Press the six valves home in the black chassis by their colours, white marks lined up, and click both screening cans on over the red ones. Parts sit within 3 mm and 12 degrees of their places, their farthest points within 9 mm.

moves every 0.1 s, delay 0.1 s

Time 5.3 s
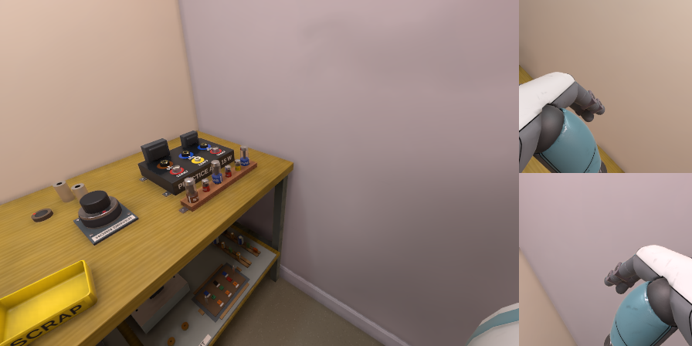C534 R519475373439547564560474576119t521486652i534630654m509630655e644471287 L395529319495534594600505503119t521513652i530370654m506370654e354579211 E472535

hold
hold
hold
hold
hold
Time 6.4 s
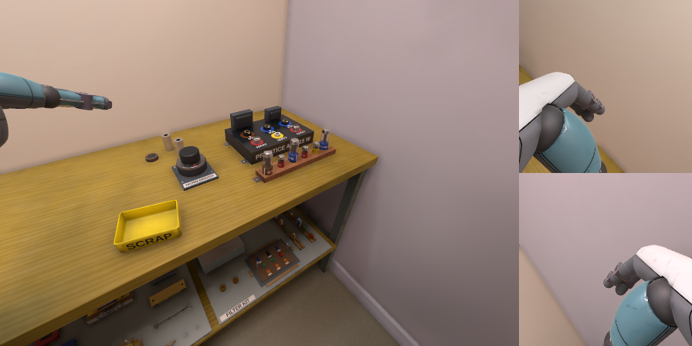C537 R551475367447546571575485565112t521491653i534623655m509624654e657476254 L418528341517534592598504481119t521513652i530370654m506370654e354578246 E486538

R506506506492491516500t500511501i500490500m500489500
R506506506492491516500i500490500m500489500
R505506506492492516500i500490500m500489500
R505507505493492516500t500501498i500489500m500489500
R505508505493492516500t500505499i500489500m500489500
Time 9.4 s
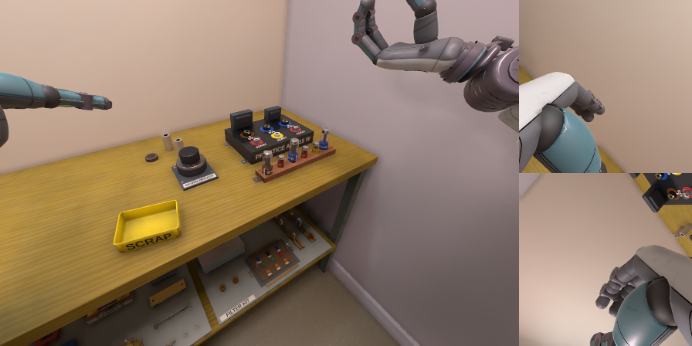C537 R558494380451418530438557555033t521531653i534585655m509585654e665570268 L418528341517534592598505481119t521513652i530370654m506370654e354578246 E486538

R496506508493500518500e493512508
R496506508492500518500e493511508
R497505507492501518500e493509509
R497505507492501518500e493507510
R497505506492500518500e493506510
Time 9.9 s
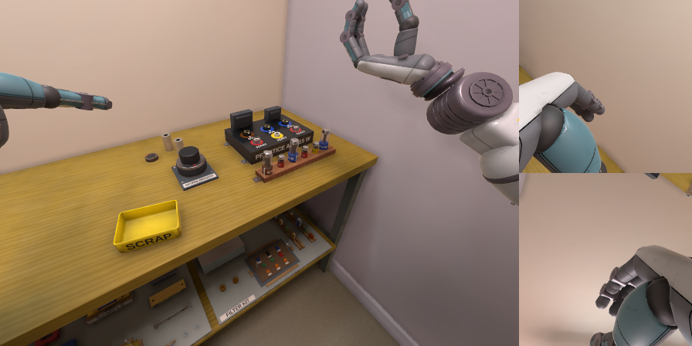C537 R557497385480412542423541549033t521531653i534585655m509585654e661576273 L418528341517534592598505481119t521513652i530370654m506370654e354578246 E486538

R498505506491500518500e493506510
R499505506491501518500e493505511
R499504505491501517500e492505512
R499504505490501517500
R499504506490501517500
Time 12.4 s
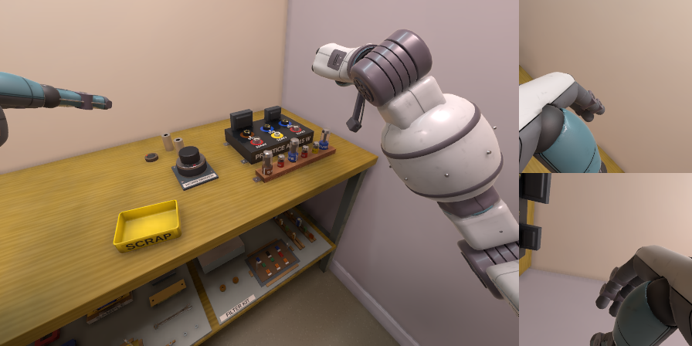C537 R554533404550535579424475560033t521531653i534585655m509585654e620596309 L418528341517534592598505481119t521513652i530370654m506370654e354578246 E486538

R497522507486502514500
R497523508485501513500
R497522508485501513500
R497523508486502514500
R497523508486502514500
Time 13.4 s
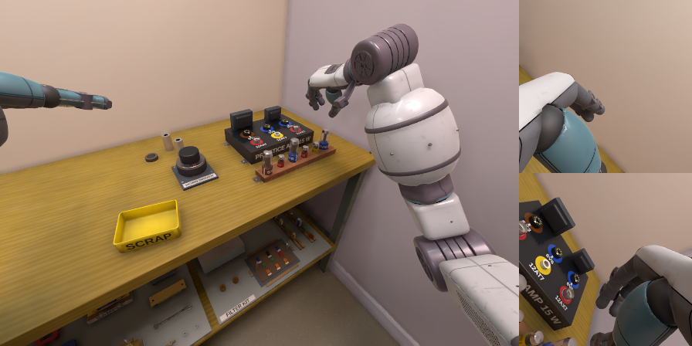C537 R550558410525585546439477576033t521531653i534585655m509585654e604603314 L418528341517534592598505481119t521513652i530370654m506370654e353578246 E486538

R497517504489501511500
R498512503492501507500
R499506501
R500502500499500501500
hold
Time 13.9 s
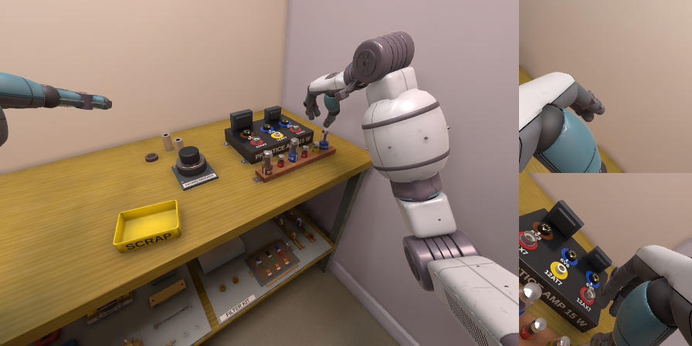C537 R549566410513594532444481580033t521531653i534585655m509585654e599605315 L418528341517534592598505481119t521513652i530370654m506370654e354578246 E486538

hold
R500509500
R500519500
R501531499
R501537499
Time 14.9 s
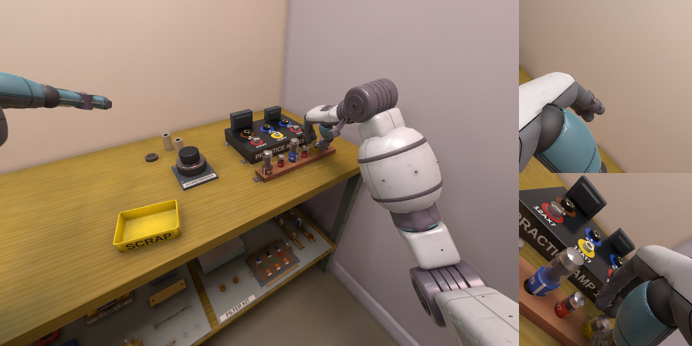C537 R549587410513594532444481580026t521534653i534581655m509582654e602617303 L418528341517534592598505481119t521513652i530370654m506370654e353578246 E486538

R500503500t500504500i500494500m500495500
Rt500504500i500494500m500495500
Rt500504500i500494500m500495500
Rt500499500i500499500m500495500
Rt500499500m500495500
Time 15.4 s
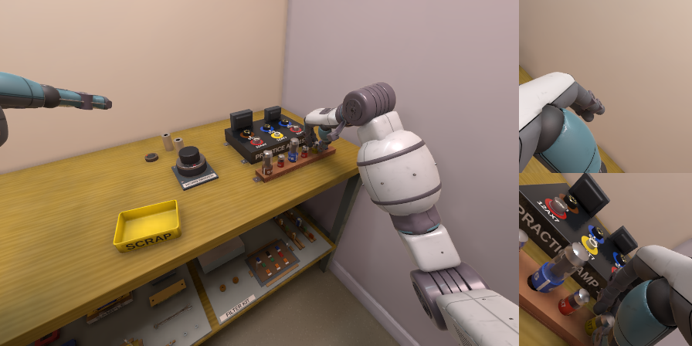C537 R549589410513594532443481580015t521538653i534573655m509575655e602617302 L418528341517534592598505481119t521513652i530370654m506370654e353578246 E486538

Rt501510497i499494498m500497498
Rt502519495i498490497m499495497
Rt501514497i499493498m499498498
Rt502514496i499493498m499496498
R500499500t502517495i498490497m500494497
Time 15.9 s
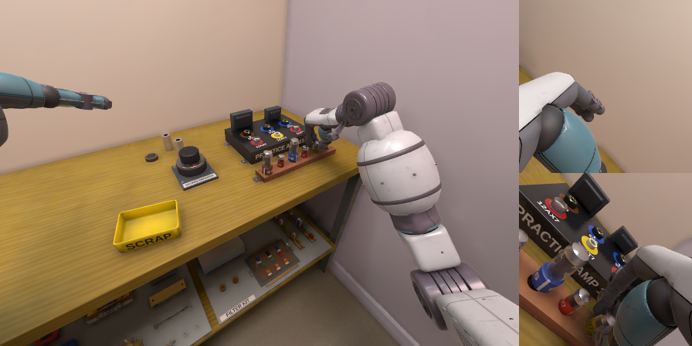C537 R549589410514594532443481580012t521540653i534572655m508573654e602617302 L418528341517534592598505481119t521513652i530370654m506370654e354578246 E486538

R500491500
R499482501t502518495i498489496m500493497
R493472504t503519494i498488496m499492497
R484468507499500500500t503520494
R471469513498500499500
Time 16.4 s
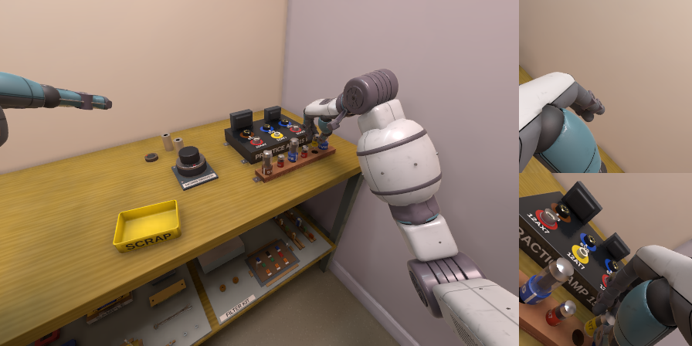C537 R546579411513594531443481580011t520541653i535572655m508572654e599612309 L418528341517534592598505481119t521513652i530370654m506370654e353578246 E486538

R461476519m500493497
R454484522499501499500
R454491522499501499500t504522492i497487495m500492496
R458496519499500499500t504524492i497486495m500491496
R465500516
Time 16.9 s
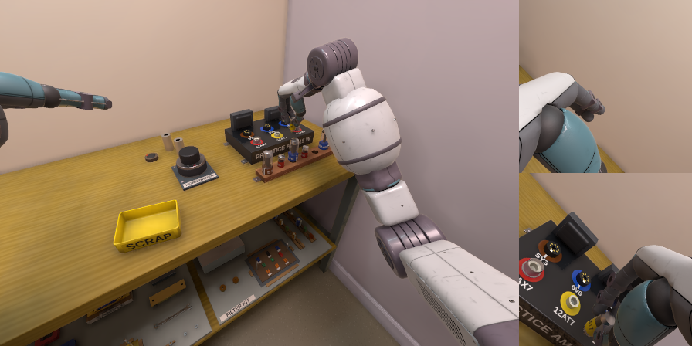C537 R525571421516595528444486581010t520541653i535572655m509572654e582601324 L418528341517534592598505481119t521513652i530370654m506370654e354578246 E486538

R474503512500500500500m499491496
R483505508
R491503504
hold
hold
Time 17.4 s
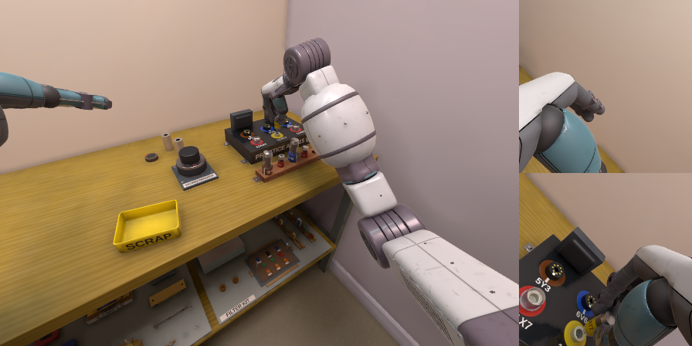C537 R516572425516595527444486582010t520541653i535572655m509572654e576599326 L418528341517534592598505481119t521513652i530370654m506370654e354578246 E486538

hold
R503503500499500504500
R504506500497500508500
R504507500
R502506500499500503500t505524491i496485494
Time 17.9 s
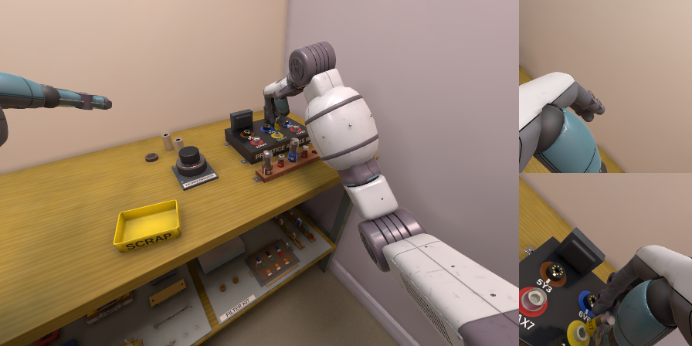C537 R517574425509596525445484582010t520541653i535572655m509572654e576602324 L418528341517534592598505481119t521513652i530370654m506370654e353578246 E486538

R500506500
R499507500
R500508500
R500510500
R500513501
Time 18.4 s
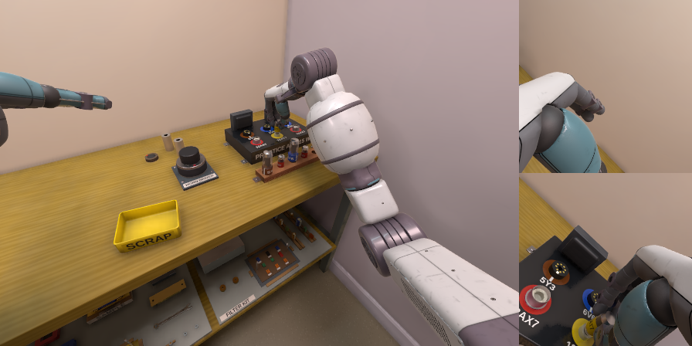C537 R517576425508596526445483582010t520541653i534572655m508572653e577604323 L418528341517534592598505481119t521513652i530370654m506370654e353578246 E486538

R500515501
hold
Rt504523492i497487495m500491496
R501513502
hold
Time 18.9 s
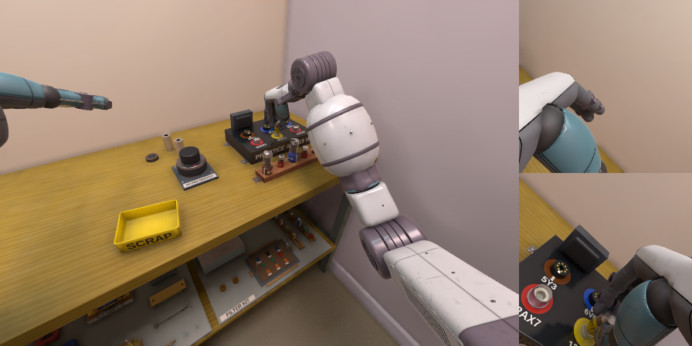C537 R517577425508596526445482582010t520542652i534572655m509572653e577604323 L418528341517534592598505481119t521513652i530370654m506370654e354578246 E486538

R501512502498500499500
R501506503495500500500
R501502504493500502500
R500504503495500502500
R500507501
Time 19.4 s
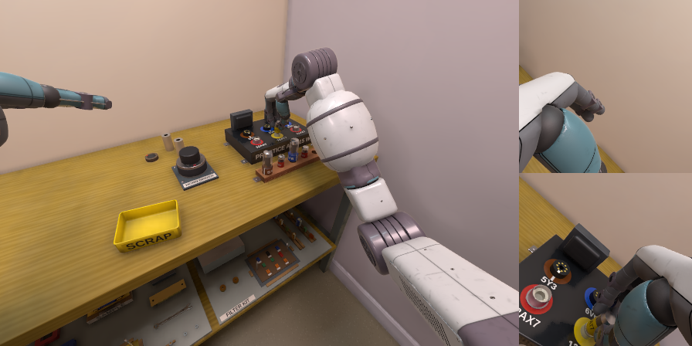C537 R517577426506598521446486583010t520541652i534572655m509572653e576603324 L418528341517534592598505481119t521513652i530370654m506370654e354578246 E486538

R500511500499500500500
R500514501
R500514501
hold
hold
R500508501t502512497i499493498m500495498
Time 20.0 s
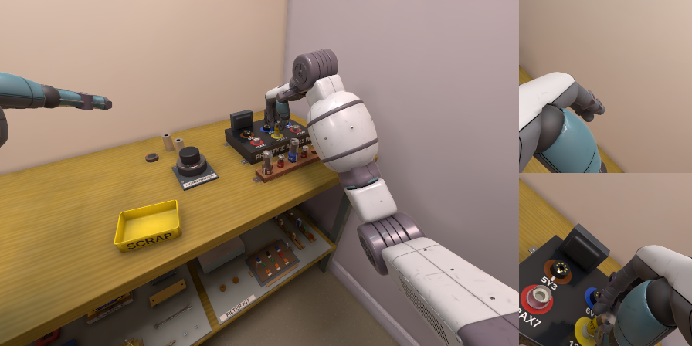C537 R517578426506598521446485583010t520542652i534572655m509572653e576603324 L418528341517534592598505481119t521513652i530370654m506370654e354578246 E486538

R500503501t500500501i500499500m500499500
R499502501t500499500i500501500m500501500
hold
Rt500500499i499501500m500501500
R500501500i500501500m500502500
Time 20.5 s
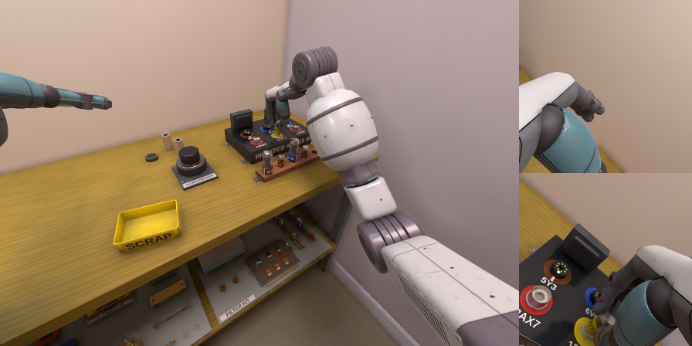C537 R517577425506598520446487583014t520539653i534574655m509573653e575602324 L418528341517534592598505481119t521513652i530370654m506370654e353578246 E486538

R500493500t500496499i500505499m500506500
R500484500t501498500i500505499m500504500
R503477496501501499500t501495501i499508500m500506501
R508478491501502499500t501493501i499507500m500507501
R518484480502504498500t501495501m500506501
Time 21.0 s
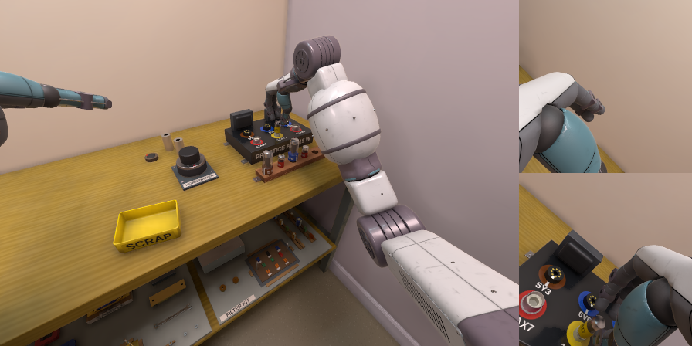C537 R519569424507598521447486583027t520534653i534583655m509581654e576599326 L418528341517534592598505481119t521513652i530370654m506370654e354578246 E486538

R528494471504506497500i500502500
R534504465505507496500e527522479
R534512464504507496500
R528519469503506496500
R522523476503505497500
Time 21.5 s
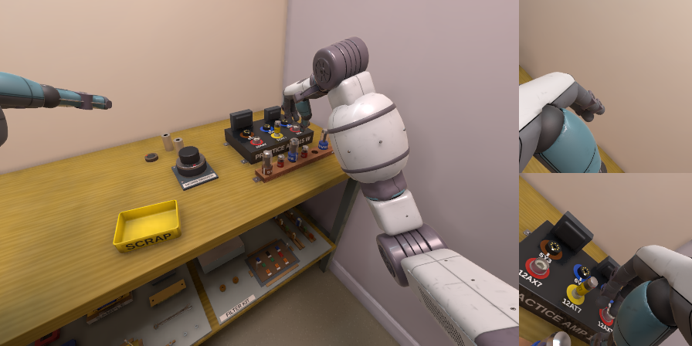C537 R533571409515595527455482587033t521531653i534585655m509584654e586606319 L418528341517534592598505480119t521513652i530370654m506370654e353578246 E486538

R514521485502504498500
R509517491501503498500
R504509496
R501504499
hold
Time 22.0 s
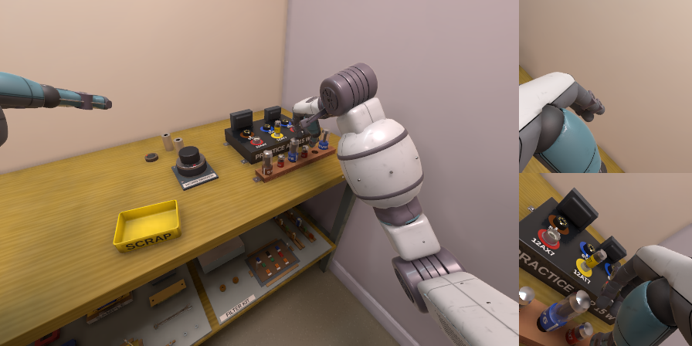C537 R539578403519594529458481589033t521531653i534585655m509584654e594614309 L418528341517534592598505481119t521513652i530370654m506370654e353578246 E486538

hold
R499507500
R499514500
R499519500
R500520500t500503500i500499500m500499500
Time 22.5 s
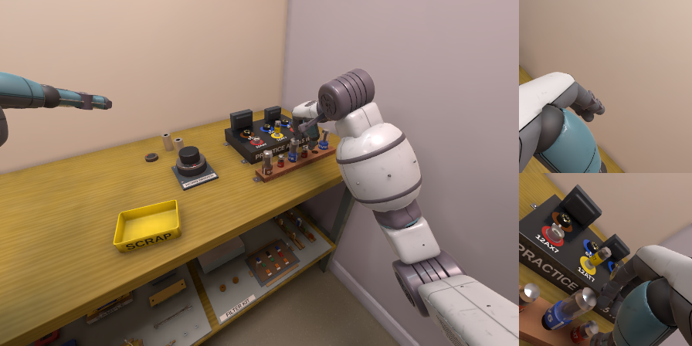C537 R539582403519594529458481589033t521531653i534585655m509584654e594615308 L418528341517534592598505481119t521513652i530370654m506370654e354578246 E486538

R500518500t500506500i500495500m500495500
R500514500t500506500
R500507500t500505500i500495500m500495500
Rt500505500i500495500m500495500
Rt500504500i500495500m500495500
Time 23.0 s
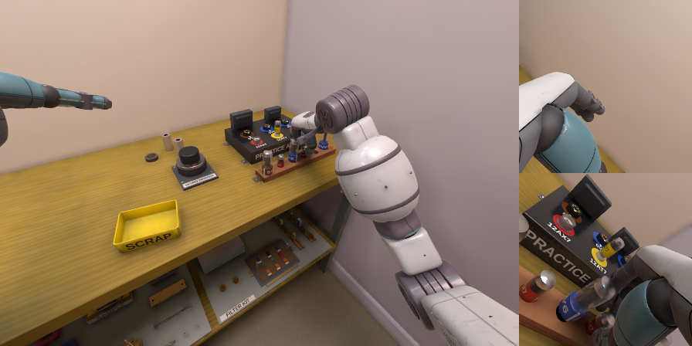C537 R538589403519594529458481589019t521538653i534578655m509578654e595619304 L418528341517534592598505481119t521513652i530370654m506370654e354578246 E486538

Rt500505500i500495500m500495500
Rt500499500i500495500m500498500
Rt501505498i500498499m500498499
Rt502515496i499495498m500495498
Rt503524492i498492497m499491496
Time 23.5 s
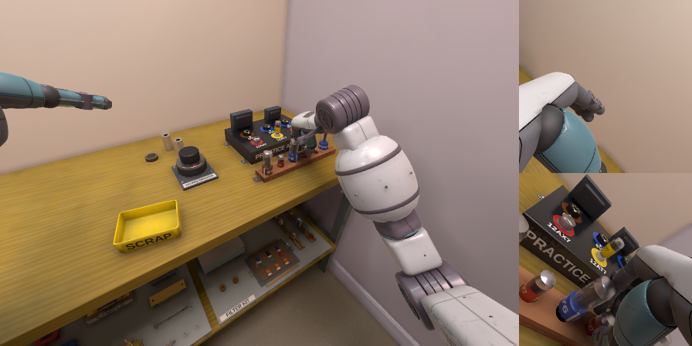C537 R538589403519594529458481589014t521540653i534574655m509575654e595619304 L418528341517534592598505481119t521513652i530370654m506370654e354578246 E486538

Rt502518495i498493498m499493497
Rt502518494i499492497m499492497
R500499501t502518494i499490497
R500492501
R500483501i498491497
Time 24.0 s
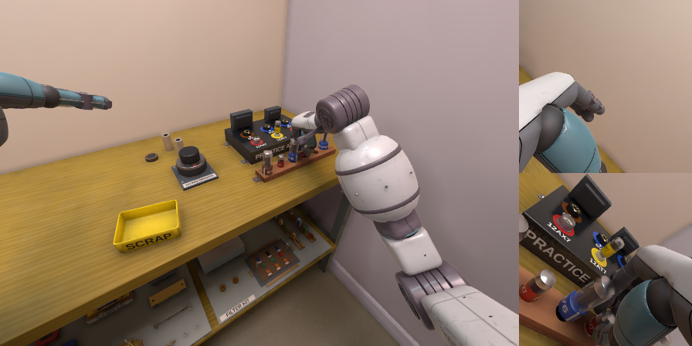C537 R539588403519594529458481589011t521542653i534574655m508574654e595619304 L418528341517534592598505481119t521513652i530370654m506370654e353578246 E486538

R499473507499500500500t502521493i498490496m500491496
R498467515t501516495i498492497m500494497
R496469529498500501500
R495475541
R495483548499501501500t501517494i499491497
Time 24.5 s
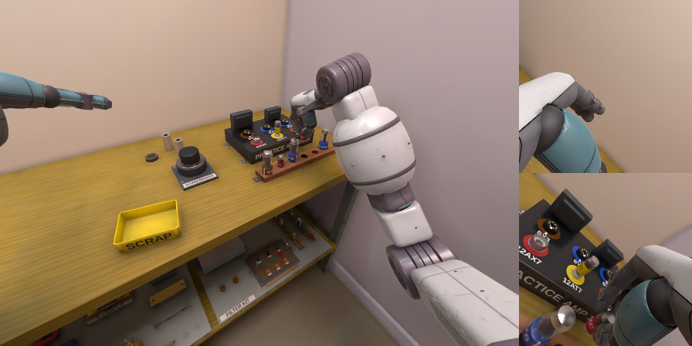C537 R537573414518595526459483589011t521542653i533575654m509574654e589607317 L418528341517534592598505481119t521513652i530370654m506370654e354578246 E486538

R495490549499501501500t502520494i499490497m500492497
R496497544499501501500t502522492i498489496m500491496
R497500537t502523492i498488496
R497504527m499490496
R498505518501500501500
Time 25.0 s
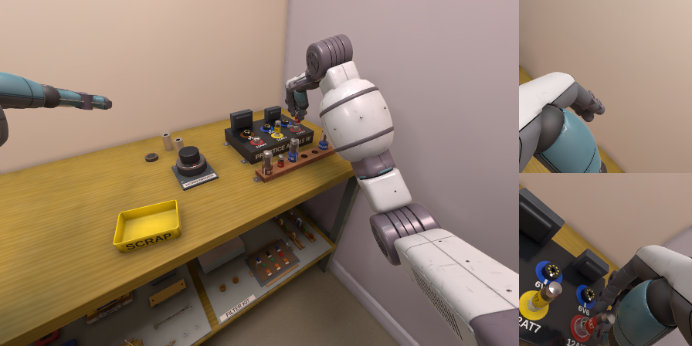C537 R535571435518596523460485591011t521543653i534574654m509574654e581596327 L418528341517534592598505481119t521513652i530370654m506370654e354578246 E486538

R499504509
R500501503
hold
hold
R502504498502500501500
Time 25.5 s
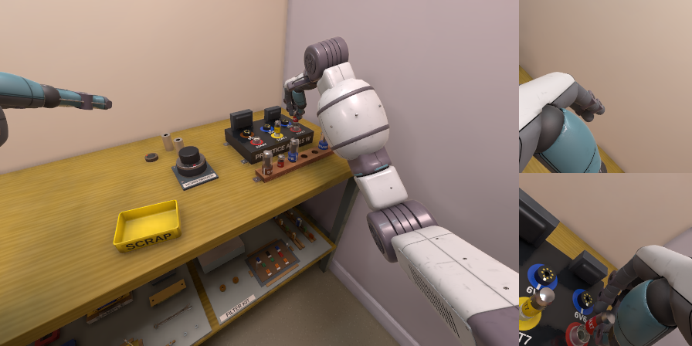C537 R535572437517596524460484590011t521543653i534574654m509574654e580596327 L418528341517534592598505481119t521513652i530370654m506370654e354578246 E486538

R504507497503500502500
R503508498
R501506500
R500506500
R500507500
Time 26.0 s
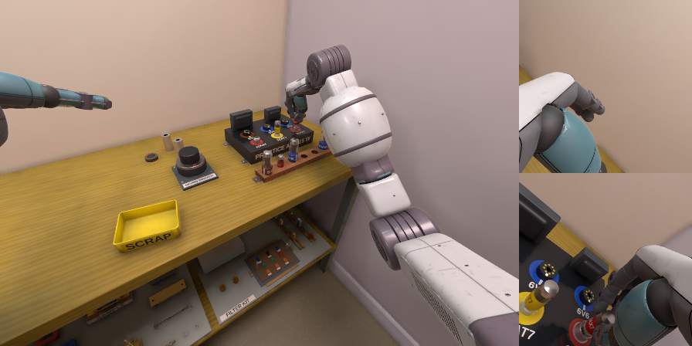C537 R536576437515595526461481590011t521543653i534574654m509574654e582600324 L418528341517534592598505481119t521513652i530370654m506370654e354578246 E486538

R500508500
R500511500
R500513500
R500515501
hold
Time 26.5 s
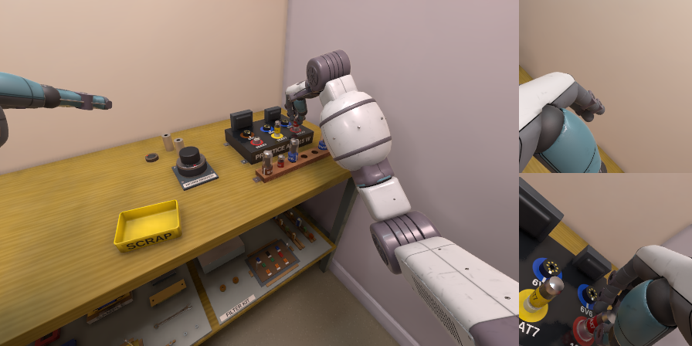C537 R536577437515595528461480590010t520543653i534574654m509573653e583602324 L418528341517534592598505481119t521513652i530370654m506370654e354578246 E486538

R500514502
hold
hold
R500507501t503517494i498492497m500493497
R500503501t501506498i499497499m500497499
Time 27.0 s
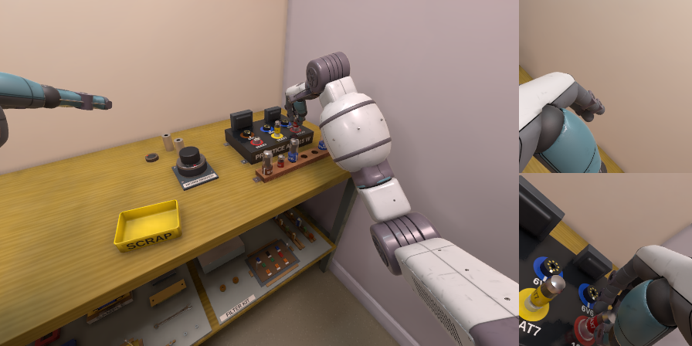C537 R536578437515595527461480590010t520543653i534574654m509574653e583602323 L418528341517534592598505481119t521513652i530370654m506370654e354578246 E486538

R500502501t500499500i501500500m500499500
R500502501i500501500m500501500
Rt500499500
R500501500i499501500m500501500
R500493501t500498500i500503500m500503500
R500485500i500502500
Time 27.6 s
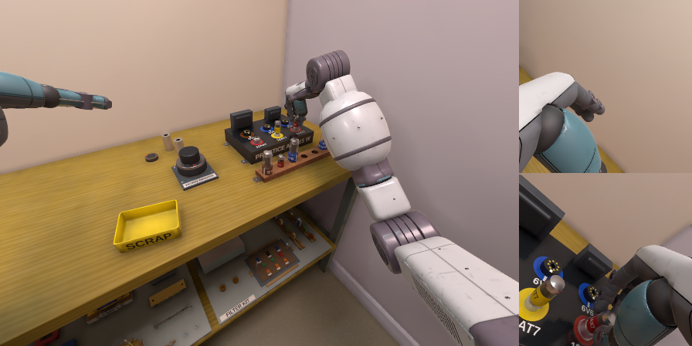C537 R536577436515595526461481590015t520540653i534577654m509575654e582601324 L418528341517534592598505481119t521513652i530370654m506370654e353578246 E486538

R499479497500499500500t500494500i500505500m500506500
R497481491500497500500t501491500i500507500m500507500
R493484480501494499500t501493500i500505500m500506501
R488489467500492499500
R485494458500490499500
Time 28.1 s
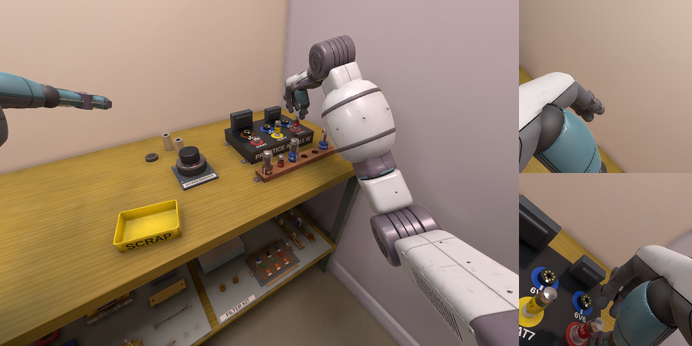C537 R534569433514595528457481588031t521532653i534584654m509583654e583598325 L418528341517534592598505481119t521513652i530370654m506370654e354578246 E486538

R483498453500488499500i499501500
R483504451500487499500
R483507452499486499500
R484512453499487499500
R485515455499488498500
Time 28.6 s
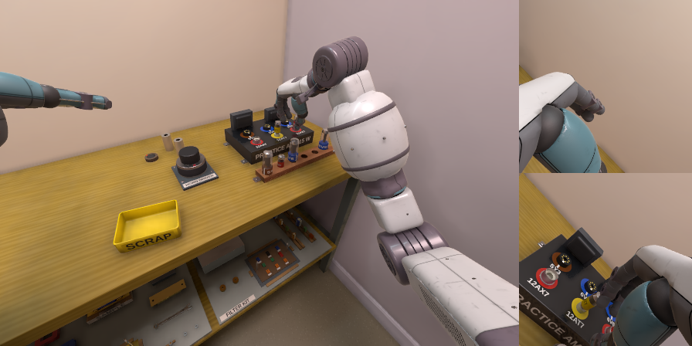C537 R525568409510594532438481576033t521531653i533585654m509584654e587606319 L418528341517534592598505480119t521513652i530370654m506370654e353578246 E486538

R486518462499489499500
R489518470499491499500
R493516479499494500500
R495513487499496500500
R498508494
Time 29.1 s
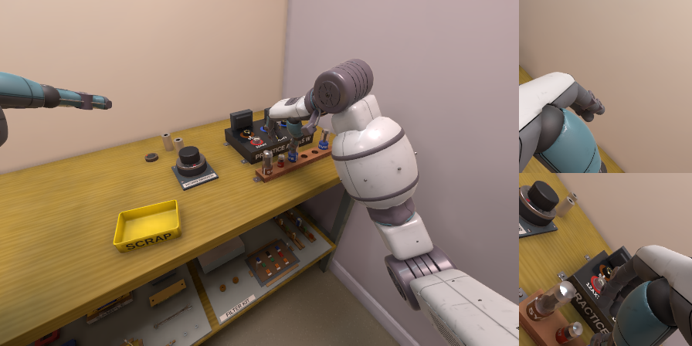C537 R519577390506594533425482564033t521531653i533585654m509584654e591616309 L418528341517534592598505481119t521513652i530370654m506370654e353578246 E486538

R499503498
hold
hold
R499506500e497505496
R498513500
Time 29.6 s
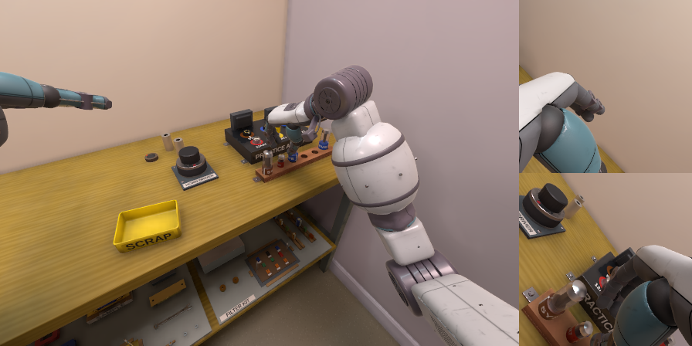C537 R518579389506594533425483563033t521531653i533585654m509584654e591617308 L418528341517534592598505481119t521513652i530370654m506370654e353578246 E486538

R498519500
R499520501t500501500m500498500
R500518500t500504500i500496500m500495500
R500513500
R500507500t500504500m500495500
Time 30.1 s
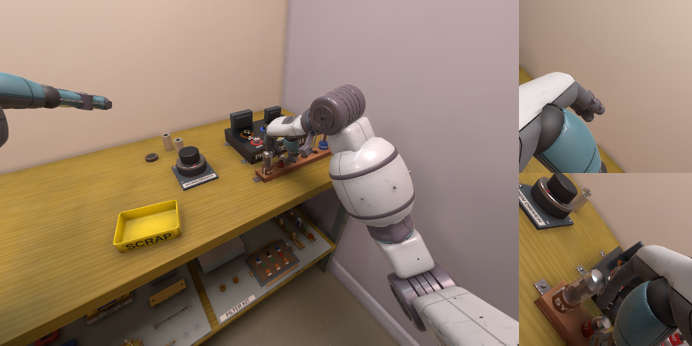C537 R518588389506594533425483563028t521533653i533583654m509581655e591621304 L418528341517534592598505481119t521513652i530370654m506370654e353578246 E486538

Rt500503500i500496500m500495500
Rt500503500i500496500m500495500
Rt500503500i500496500m500495500
Rt500503500i500496500m500495500
Rt500503500i500496500m500495500
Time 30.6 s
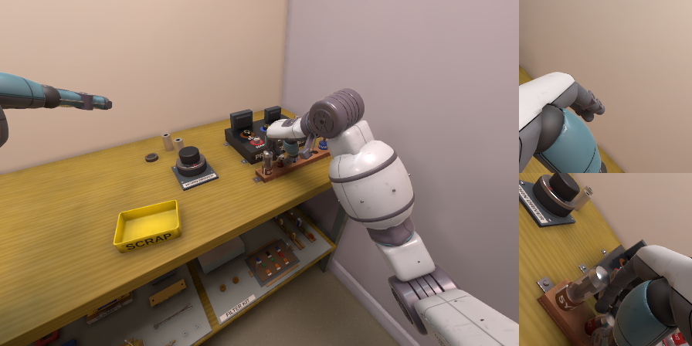C537 R518589389506594533425483563016t522538653i533577654m509573655e592622303 L418528341517534592598505481119t521513652i530370654m506370654e353578246 E486538

Rt500499500i500496500m500500499
Ri500496500m500501499
Ri500496500
Rt500506499i500499499m500497499
R500499500t501515496i499496498m500493498
